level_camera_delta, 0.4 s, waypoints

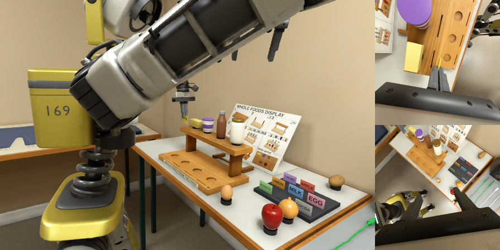R 157 -36 587, 3 87 50, 100 0 -6, 76. L -9 235 1162, 8 99 -13, -84 0 -54, 1. Base. Camera 462, 1 24 97, 100 -3 0

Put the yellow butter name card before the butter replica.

R500500500 L509523509501500500499 B500500500
